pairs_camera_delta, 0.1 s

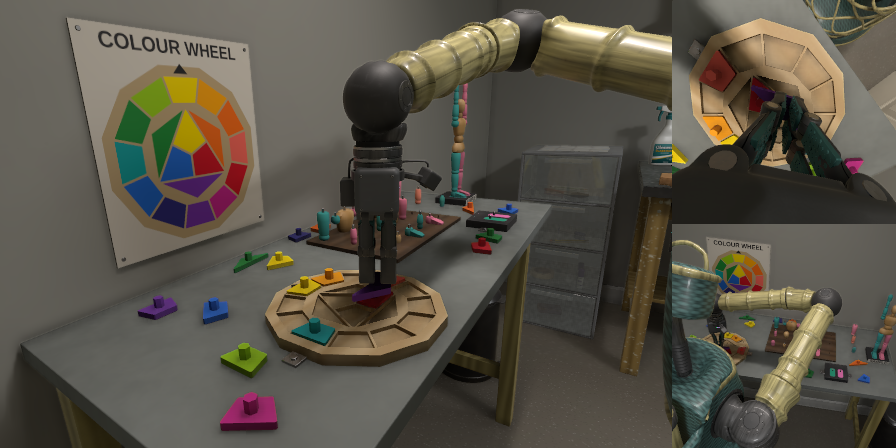R 59 63 558, 3 96 28, -13 28 -95, 8. Base. Camera 297, -4 -96 -27

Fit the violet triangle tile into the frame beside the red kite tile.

position x=+7 y=+12 z=+0 rotation rx=-0.4 ry=-2.3 rz=-0.9 grip=-8 | base forward=+0 left=+0 turn_left=+0.0
